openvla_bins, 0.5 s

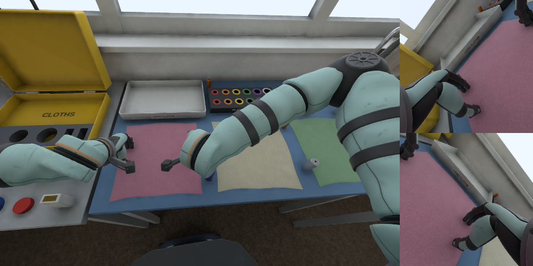R -22 56 481, -5 56 83, -8 -83 55, 41, tips 12 12 105, 17 66 106, 3 66 105. L -221 64 465, -5 56 83, 8 83 -56, 40, tips 13 -12 104, 18 -65 105, 3 -65 105. Base. Head -8 38. Camera 442, 4 -56 -83

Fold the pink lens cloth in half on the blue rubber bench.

129 128 128 128 128 128 0 131 156 117 128 110 122 128 120 125 128 127 128 128 128 128 111 128 126 127 128 131 128 128 126 128 128 128 128 128 128
